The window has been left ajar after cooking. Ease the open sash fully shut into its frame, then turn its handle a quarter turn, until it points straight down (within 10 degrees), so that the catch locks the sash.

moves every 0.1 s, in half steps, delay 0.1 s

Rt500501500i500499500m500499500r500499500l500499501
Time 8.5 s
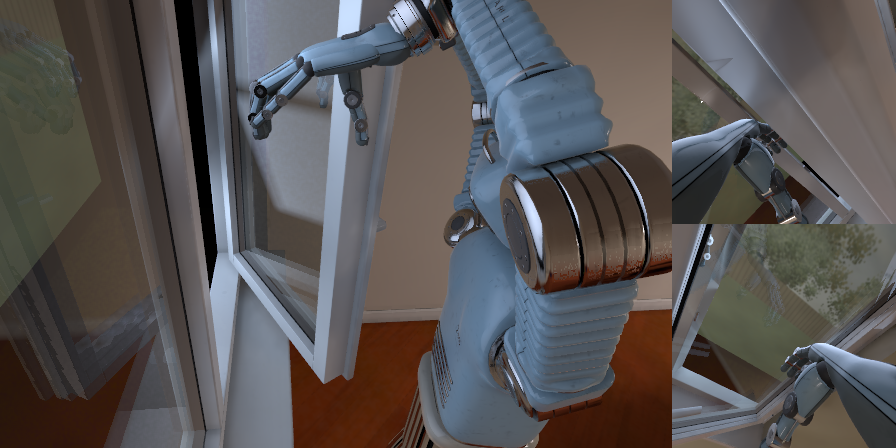C531 R513553457500600500400500505108t516523626i525655627m507655627r489656622l472656603e598558484 L495542380500600500600500495108t516477626i525345627m506345627r489344622l472344603e547531311

R505496497499498503500t500508502i500488500m500488500r500488500l501493503 L501500497
R510492494498494508500t500510502i500488500l500491503 L501500494
R518488491495488515500t500511500i500488500m500488500r500488500l500489501 L505500490
R525482487493484519500t500511499i500488500m500488500r500488500l500489499 L509500487
R527478483492482522500t500510499i500488500m500488500r500488500l500489499 L511500484
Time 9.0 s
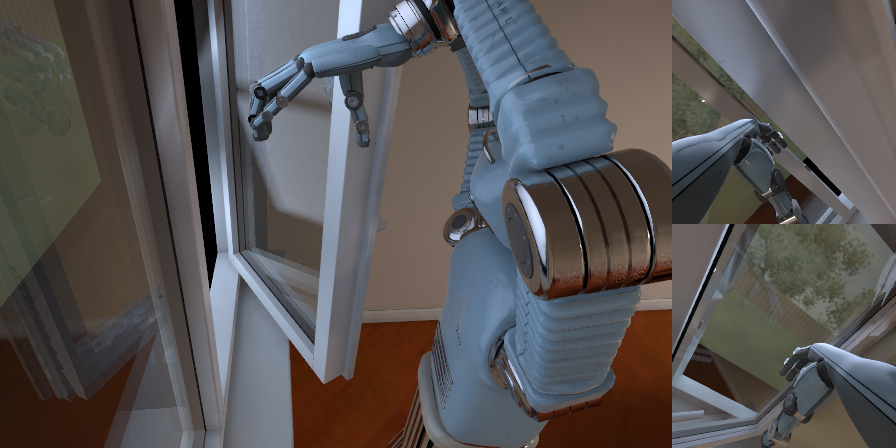C531 R516550455490599496401490497088t516535629i525639627m506639627r489640622l473641606e596565490 L496542378500600500600500495108t516477626i525345627m506345627r489344622l472344603e548532310

R528476480492480524500t500508499i500488500m500488500r500488500l500489500 L511498476
R527476476492478524500t500507499i500488500m500488500r500488500l500488500 L512500471
R523478473492478524500t500510500i500488500m500488500r500488500l500488500 L512500471
R519478474492478524500t500512500i500495500m500495500r500495500l500495500 L512500471
R519478474493478523500t500512500i500495500m500495500r500495500l500496500 L514500470
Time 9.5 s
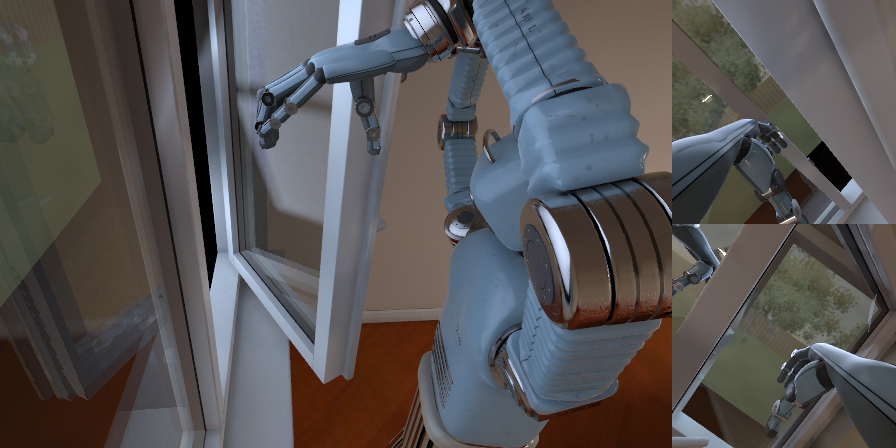C531 R522543448468593484408465480055t516549628i525621627m506621627r489622622l473624606e579579499 L500542371500600500600500495108t516477626i525345627m506345627r489344622l472344603e550533303

R518478472493480523500t500501500i500499500m500499500 L516500469
R516478469492480524500t500503501i500494500m500496500 L516498469
R513478468491478527500t500505500i500499500m500499500 L514498470
R508478469491478527500t500504500m500499500 L512500474
R506478468492480524500t500502499 L509500477
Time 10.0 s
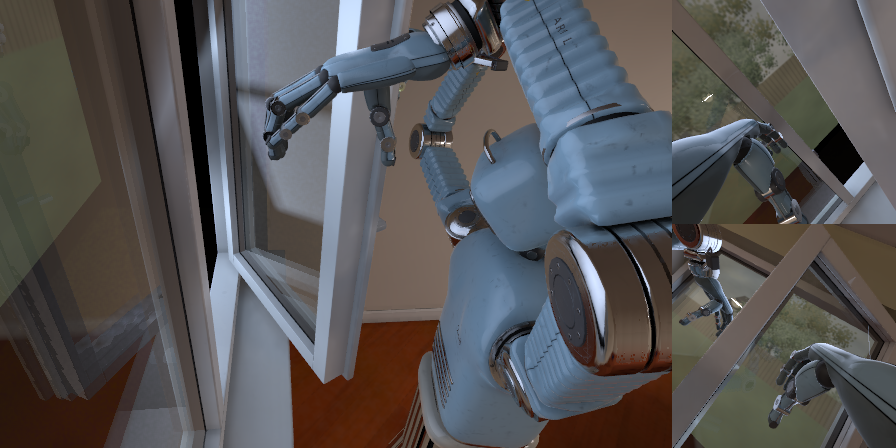C531 R525537440451582470425442467044t516557628i525618627m506618627r489619622l473622606e565588500 L503542363500600500600500495108t516477626i525345627m506345627r489344622l472344603e552536297

R504480466492480522500t500499500i500499500m500499500 L509500480
R504484469494482520500t500506500i500495500m500497500 L508500483
R501488476494486516500t500500499i500499500m500499500 L507500488
R499492487497492509500t500505500i500498500m500499500
R500496496t500500499i500503500m500502500
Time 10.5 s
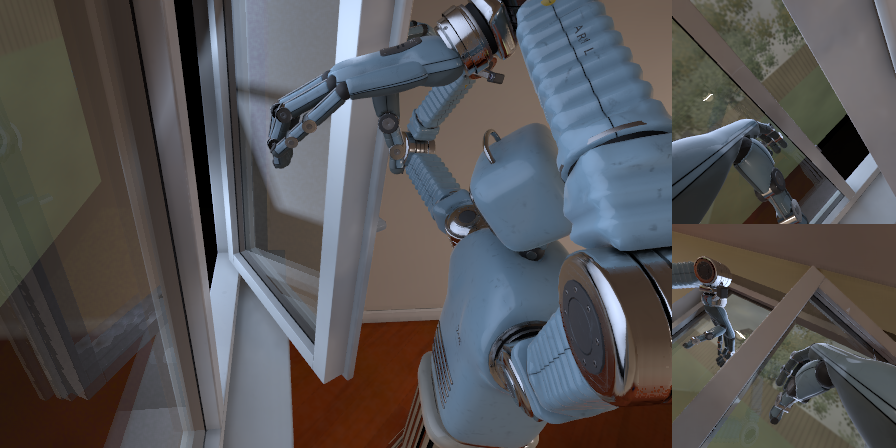C531 R525532432443571458441429461040t516559627i525616627m506617627r489619622l473622606e556592499 L505542359500600500600500495108t516477626i525345627m506345627r489344622l472344603e553537294

hold
Rt500499500 L502498499
hold
R500504500 L499502498
R500510500e500512500 L500510500e491514501
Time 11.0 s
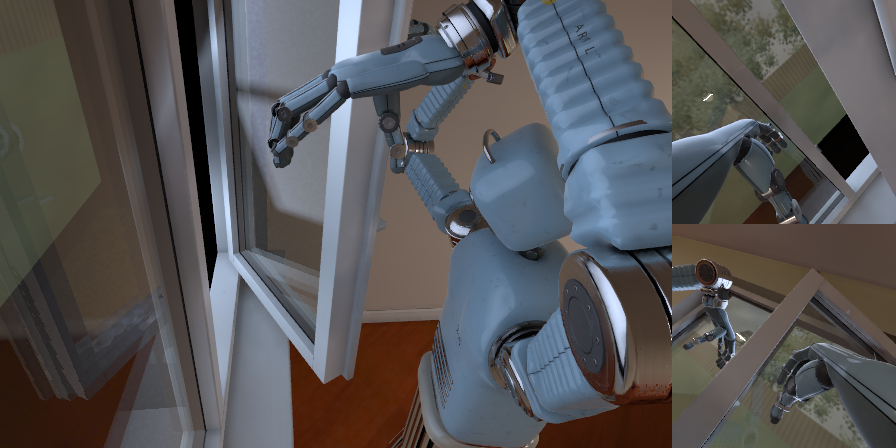C531 R525532432443571458441429461042t516560627i525618627m506618627r489619622l473622606e556592499 L505542359500600500600500495108t516477626i525345627m506345627r489344622l472344603e553537294

R500520500e503522501 L500522500e481530503
R500530500e503532501 L500532500e474540505
R497540499e501540502 L499538498e473546503
R499548498e498548501 L499548498e475550502
R500548500e496550500 L500550500e478552502
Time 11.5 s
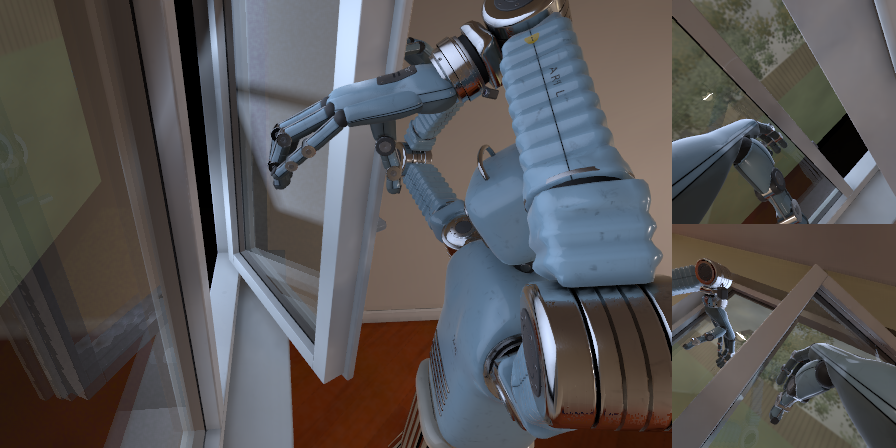C531 R525542432443571458441429461042t516560628i525618627m506618627r489619622l473622606e556602499 L505552359500600500600500495108t516477626i525345627m506345627r489344622l472344603e547548294

R500546500e498546501 L500548500e481550503
R500542500e501542502 L500544500e483546504
R502540499e500540500 L500540500e486544504
R502542499e500542500 L500540500e486544504
R500540500e501540502 L500540500e489544505
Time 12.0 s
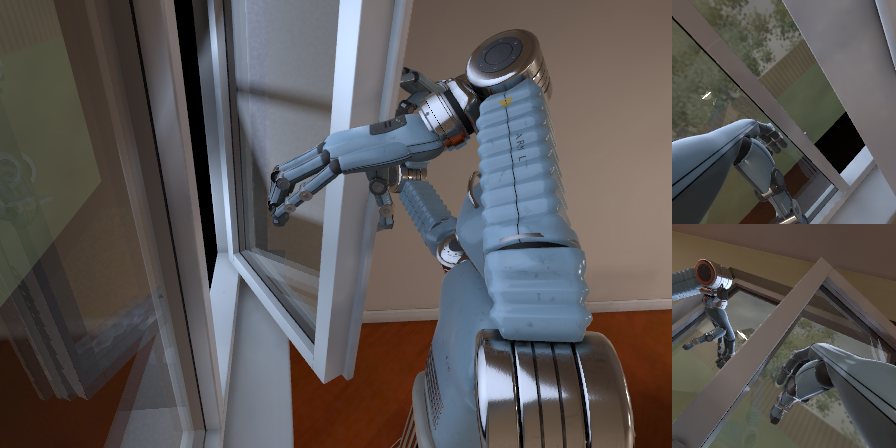C531 R525554432443571458441429461042t516560628i525618627m506618627r489619622l473622606e556614500 L505564359500600500600500495108t516477626i525345627m506345627r489344622l472344603e542561295

R500540500e500540500 L500540500e489544505
R500538500e500538500 L500538500e487544506
R499540498e500540500 L500540500e486544504
R499538498e500540500 L500540500e491542504
R500540500e500540500 L499540498e494542502
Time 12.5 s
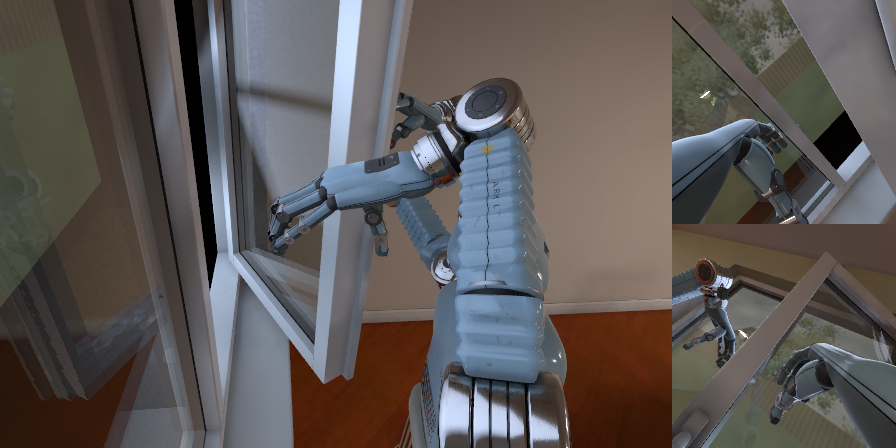C531 R525565432443571458441429461042t516560628i525618627m506618627r489619622l473622606e556625500 L505575360500600500600500495108t516477626i525345627m506345627r489344622l472344603e539573296

R500540500e498540501 L502540499e496542500
R502540499e498540501 L502540499e497540499
R502538499e498538501 L500540500e498538501
R500540500e498540501 L499540498e498540501
R500542500e498542501 L500542500e500542500
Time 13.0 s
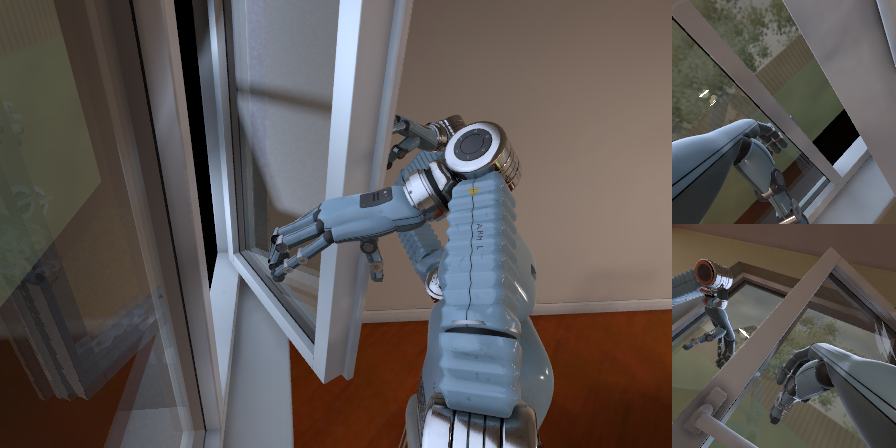C531 R525576432443571458441429461042t516560628i525618627m506618627r489619622l473622606e555636500 L505587359500600500600500495108t516477626i525345627m506345627r489344622l472344603e538584296

R502542499e498542501 L502542499e500542500
R502542499e498540501 L502540499e498540501
R502536499e501536502 L502534499e498538501
R502526499e506528501 L502526499e500532504
R502514499e506516501 L503516501e500520504
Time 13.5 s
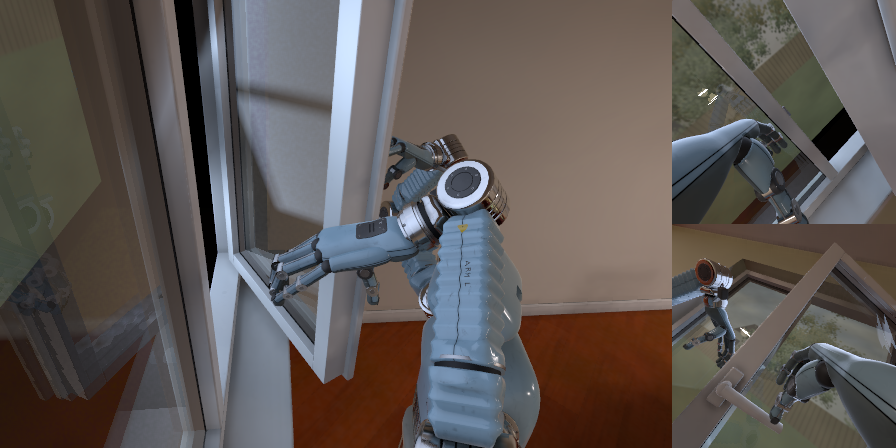C531 R525586432443571458441429461042t516560628i525618627m506618627r489619622l473622606e555646500 L505596359500600500600500495108t516477626i525345627m506345627r489344622l472344603e538595296

R503506501
hold
hold
hold
R491510494t500504499i500495500m500495500r500495500l500495500
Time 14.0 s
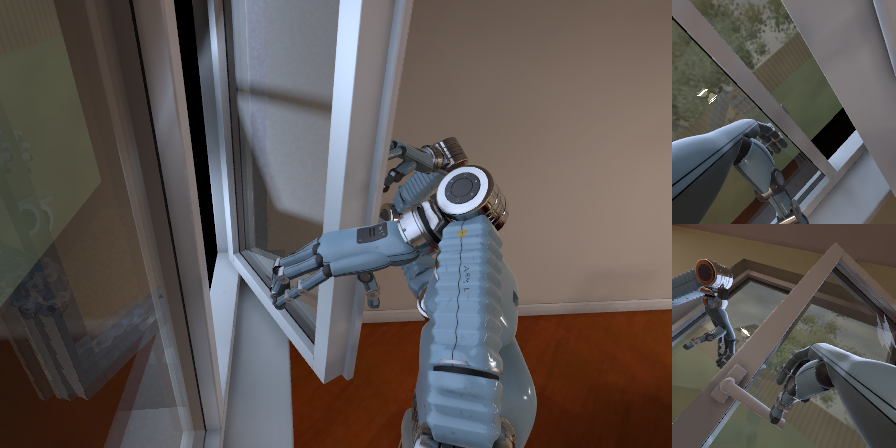C531 R525587432443571458441429461042t516560628i525618627m506618627r489619622l473622606e556647500 L505597359500600500600500495108t516477626i525345627m506345627r489344622l472344603e538596297

R485522488
R480528484t500504499i500495500m500495500r500495500l500495500
R480528484t500505499i500495500m500495500r500495500l500495500
R481524486t500505502i500495500m500495500r500495500l500495500
R485520488t500505500i500495500m500495500r500495500l500495500
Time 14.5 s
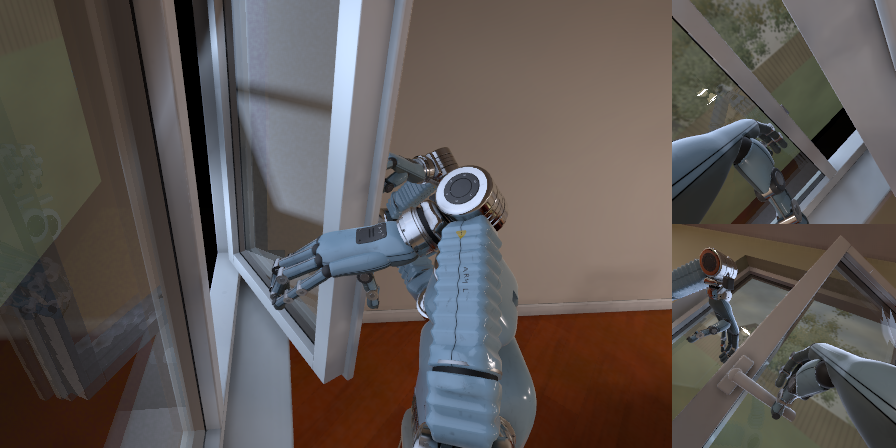C531 R521594429443571458441429461026t516568627i525610627m506610627r489611622l473614606e551652500 L505597359500600500600500495108t516477626i525345627m506345627r489344622l472344603e538596297

Rt500506499i500495500m500495500r500495500l500495500
R499504498i500495500m500495500r500495500l500495500
Ri500495500m500495500r500495500l500495500
R500500500i500495500m500495500r500495500l500495500
Ri500499500m500500499r500495500l500495500
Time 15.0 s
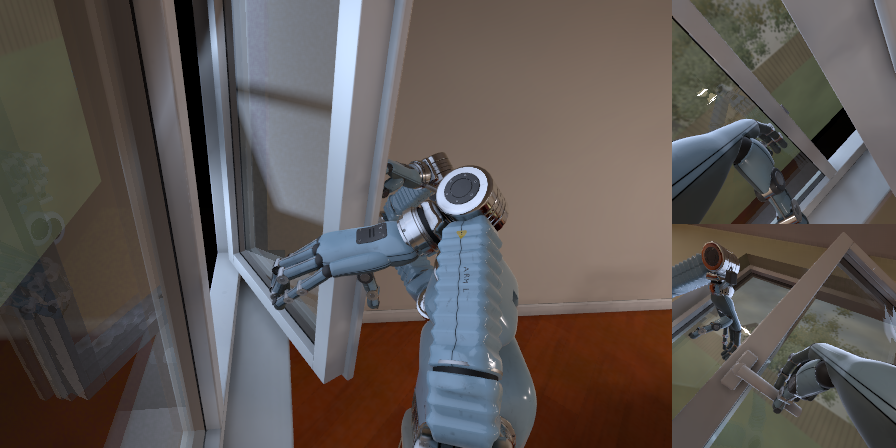C531 R519595428443571458441429461013t516574627i525603628m506604628r489603623l472606606e551653500 L505597359500600500600500495108t516477626i525345627m506345627r489344622l472344603e538596297

Rt500501500i500498499m500499499r500495500l500495500
R499500498t500506498i499494498m500497499r500498499
R491502489500502500500t501514496i498489497m500494499r500497499
R480502480500506500500t501517495i498489497m500494498r500497499
R461502465499512498500i498487497m500491498l500498500
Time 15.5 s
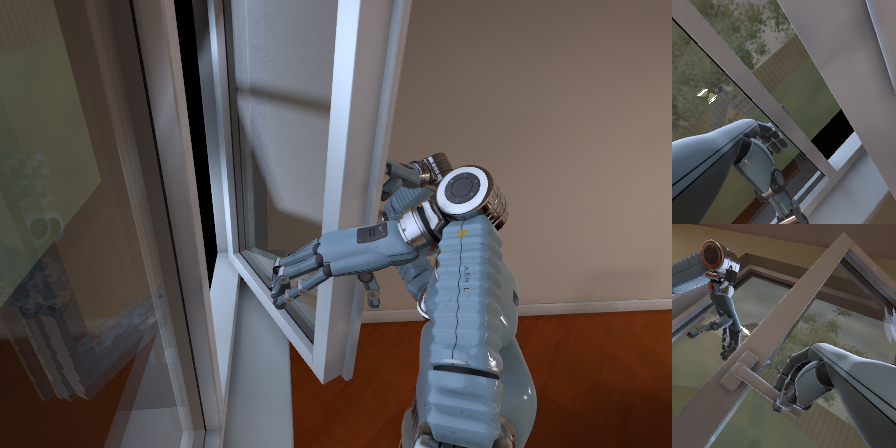C531 R518595426442571459441429462010t516575627i524600627m507602627r489602622l472601606e552652500 L505597360500600500600500495108t516477626i525345627m506345627r489344622l472344603e538596297

R448502455499516498500t502518490l500496500
R440502451500518500500
R436502448500520500500
R441502457500518500500t503516492e565426489
R452504469498514501500r500496499e504452483
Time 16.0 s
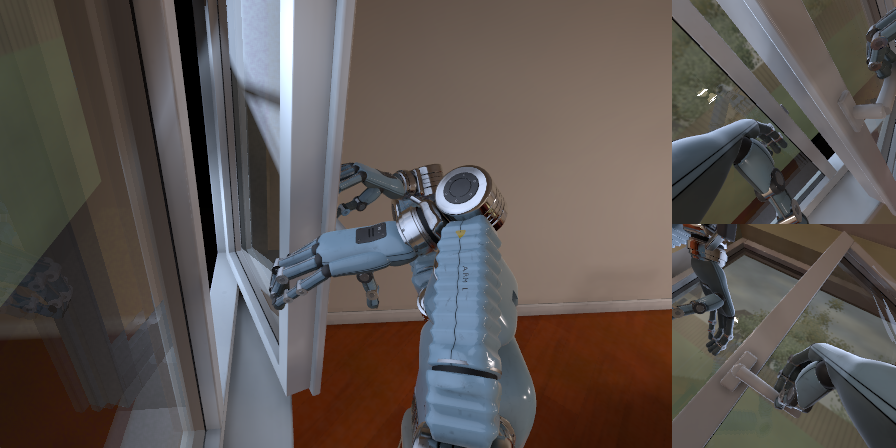C531 R502594415437571470435430472000t516584622i524600628m507602628r489600622l472597606e566635499 L505597359500600500600500495108t516477626i525345627m506345627r489344622l472344603e538596297

R455506474498512501500t501507497i499487496
R452508474500512500500
R439508468500516500500r500498500
R422508460499520498500t501508496r500498500
R415510460501520497500
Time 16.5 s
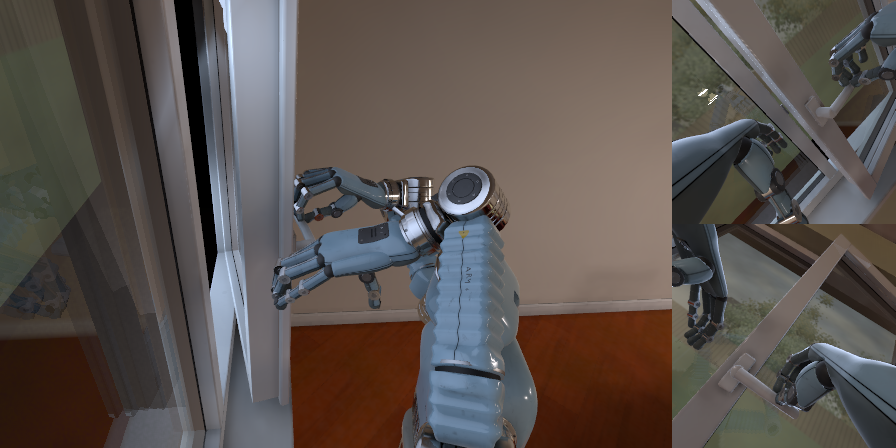C531 R489594408432570478432429483001t516583623i525599628m507601628r489596621l472597606e545628490 L506597360500600500600500495108t516477626i525345627m506345627r489344622l472344603e538596297

R418510465502518499500
R435510473502516499500r500498500
R452510481502510499500
R467510486502506499500
R474510488501506497500
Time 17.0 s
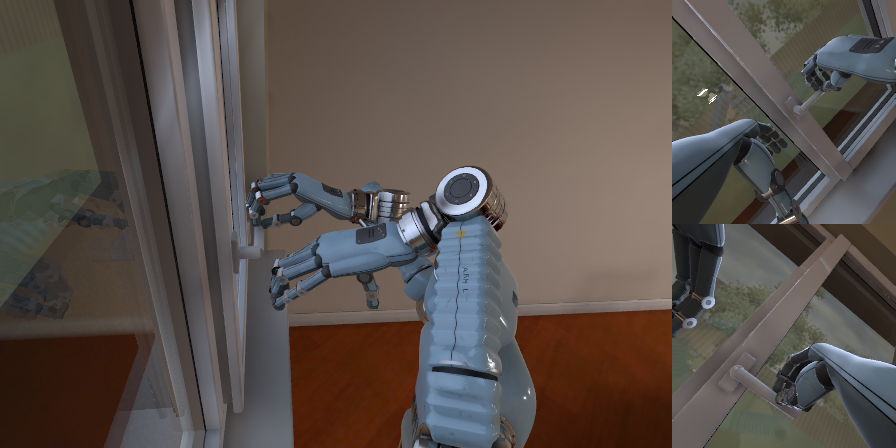C531 R473594402430570488430429492001t517583623i525599628m507601628r489594621l472597606e530624479 L505597360500600500600500495108t516477626i525345627m506345627r489344622l472344603e538596297

R473510491r500498500
R471510492
R478510495502500499500t501507497i498489496
Rt501506497i498492497m499495498
Rt501503499i499494498m499497499r500501501
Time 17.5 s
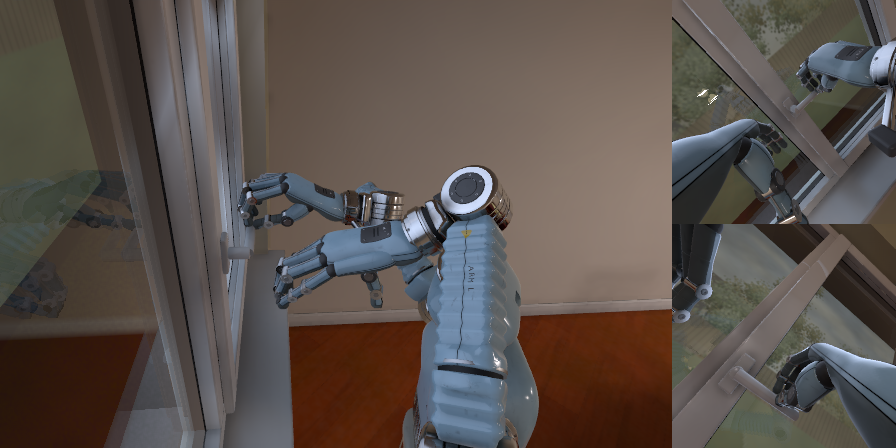C531 R471593401430570490430429493000t515581623i524597627m506598626r489592621l472597606e528623477 L506597360500600500600500495108t516477626i525345627m506345627r489344622l472344603e538596297

Rt501501500i499496499 L492502498
R479514497t501499500i500498499m500499500 L492502498
R483522499489500498500t501497501i500500499m500501500r500501500
R485532503473500496500t501497501i500501500
R487546501459500491500
R486556497447500489500r500501501
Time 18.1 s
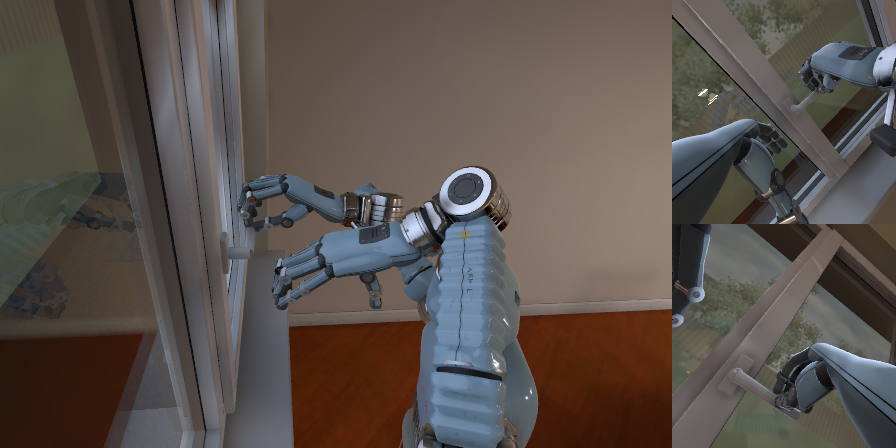C531 R470595401430569480429429502003t516579624i524597626m506599626r489594621l472597606e527626478 L506597359500600500600500495108t516477626i525345627m506345627r489344622l472344603e538596296

R486560493440500488500i500499500
R487558487438498488500t501499501m500499500
R489558479439498487500m500498500
R489556472440498488500r500501501
R490552466440500488500
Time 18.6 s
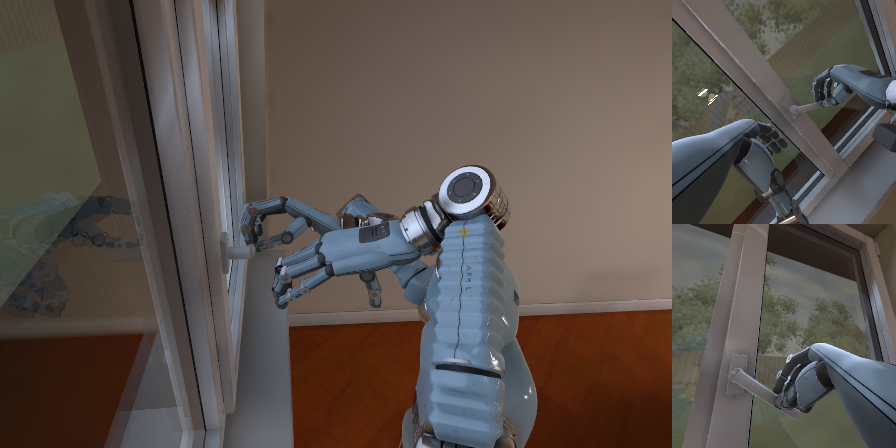C531 R471606399436554445424447537003t516579625i525597627m506600627r489595621l472597606e521636477 L506597360500600500600500495108t516477626i525345627m506345627r489344622l472344603e538596297

R491548460439498487500e462526467
R491546453439498490500t501500500i500498500e476502470
R493540448439498490500e482486471
R495534444440498488500t501501499i499497499e482476464
R494528439440498488500e479472456
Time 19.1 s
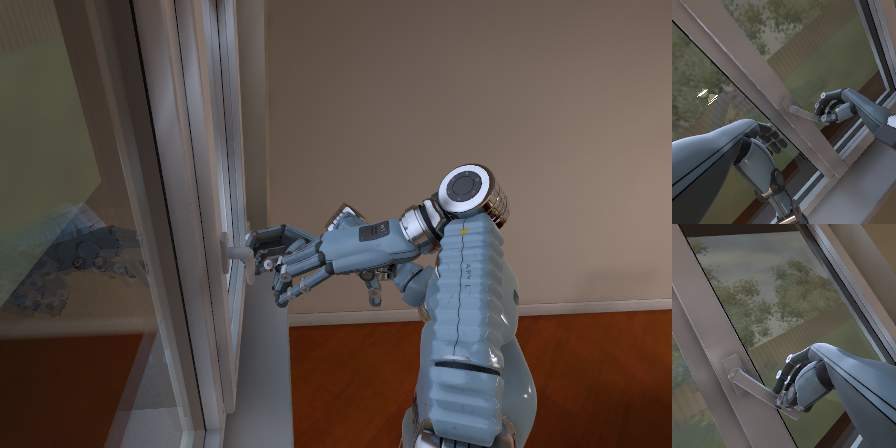C531 R472614392439520423421482558003t516579624i525597627m506600627r489595621l472597606e516636471 L506597361500600500600500495108t516477626i525345627m506345627r489344622l472344603e538596297

R494520442447498491500t501502499m500497500e483470459
R495512448457498492500e488470463
R493506459472498494500e492478472
Rt501503499i500495499m500496499
hold
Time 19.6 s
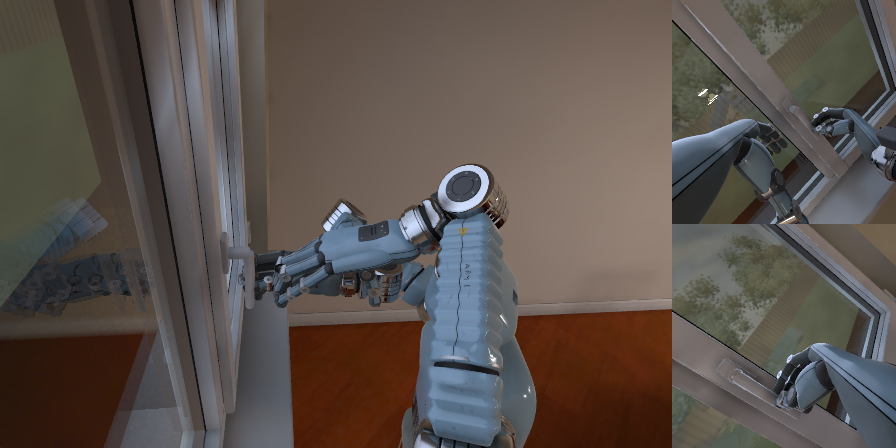C531 R473616385439494421421510560003t516579624i524597627m506600627r489596620l472597606e514630465 L506597361500600500600500495108t516477626i525345627m506345627r489344622l472344603e538596297

Rt501505499r500501502
Rt501505498
R493500478504496502500t501500501i500501500m500501500r500505502l500505502
R497500492511496502500t500486505i501516502m500510501r500517504l499517503
R502496503511498502500t500472505i502528501m500526500r500533503l497531502
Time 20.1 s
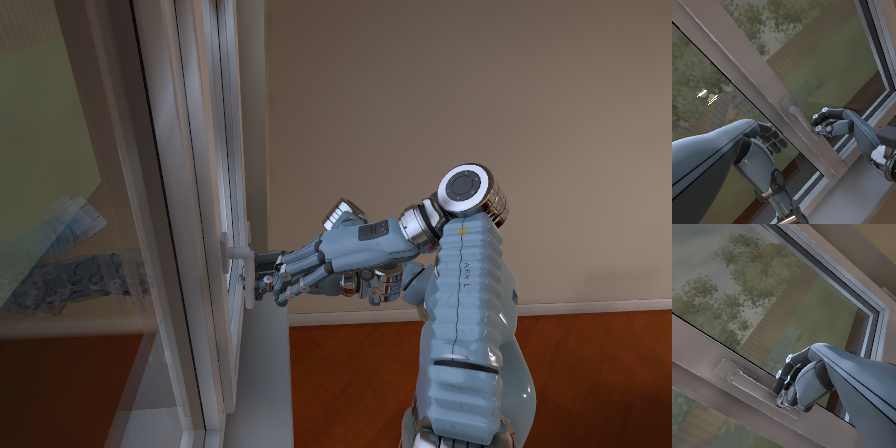C531 R473616385440496420420507559003t516580624i525598627m507601628r489598621l472600608e516630467 L505597360500600500600500495108t516477626i525345627m506345627r489344622l472344603e538596297

R509490513t500472504i499526502m500524501l500525499
R523480533506502501500i499520499m500517500r500518499l502515497
R536470546514502503500t500491500m500510499r500508499l502511497
R544460550521500503500t500496499r500504499
R550450549524500504500t500497497l500505499
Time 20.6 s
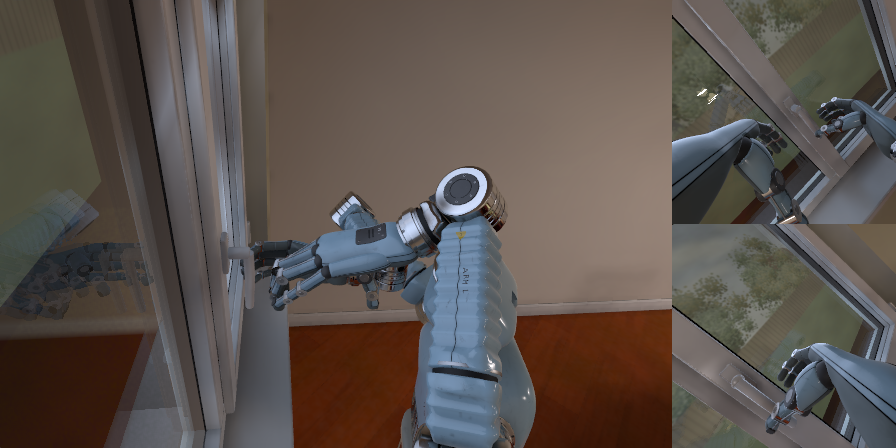C531 R478612392440504420420500560066t516548630i525631628m507630628r489632623l472633607e525627476 L505597360500600500600500495108t516477626i525345627m506345627r489344622l472344603e538596297

R547448544521500503500
R542450535518500503500
R531460525516500502500
R522472516510498501500t500499500
R513484509506498501500
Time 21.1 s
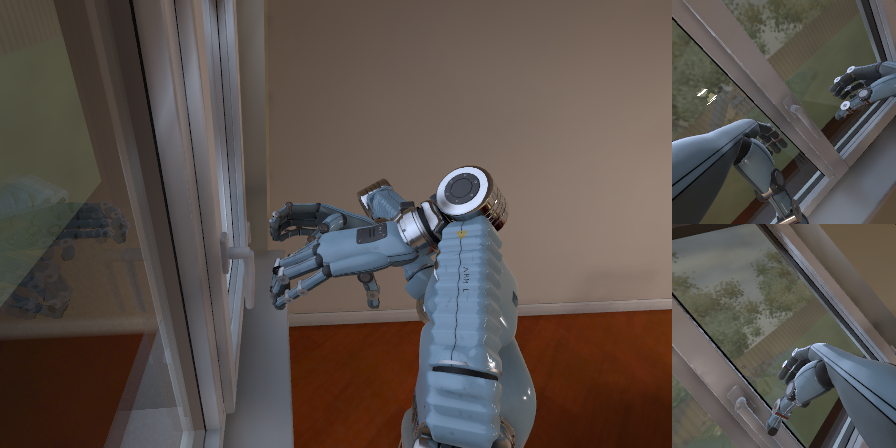C531 R489600402440516422420488559068t516547628i525632628m507632627r489633622l472636606e539623484 L505597359500600500600500495108t516477626i525345627m506345627r489344622l472344603e538596297

hold
hold
hold
hold
R500500500
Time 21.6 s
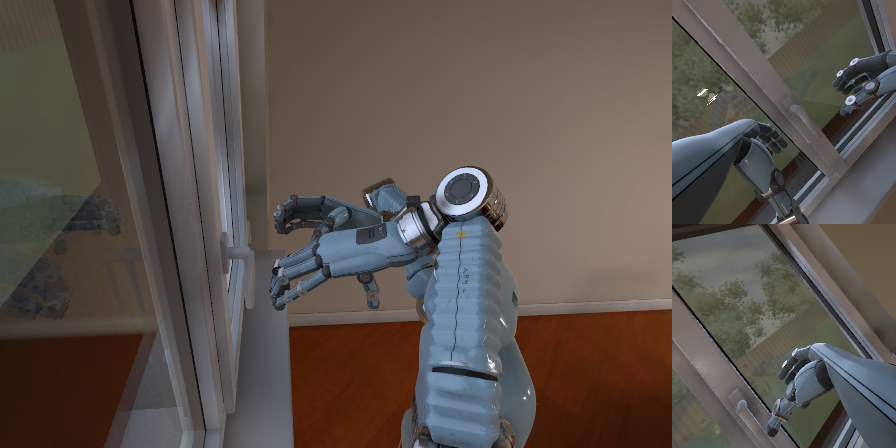C531 R490599403441517422420486558070t516546628i525632628m507632627r489633622l472636606e540623485 L505597359500600500600500495108t516477626i525345627m506345627r489344622l472344603e538596297

hold
hold
hold
hold
hold
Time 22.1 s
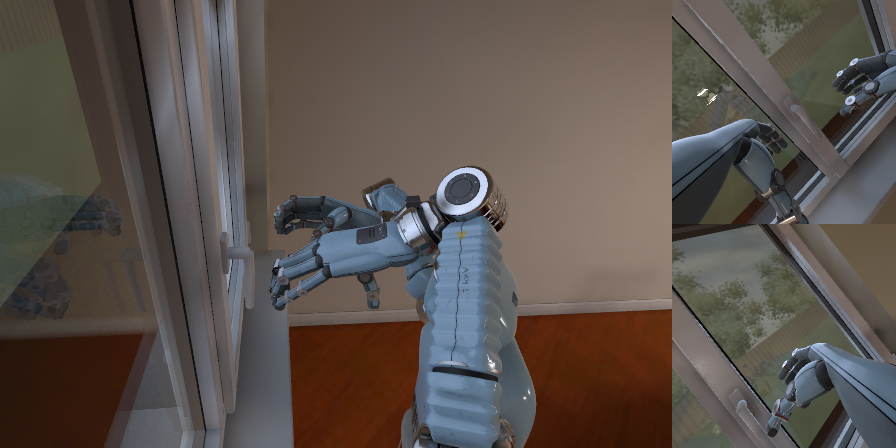C531 R490599403441517421420486558070t516546628i525632628m507632627r489633622l472636606e540623485 L505597359500600500600500495108t516477626i525345627m506345627r489344622l472344603e538596297

done
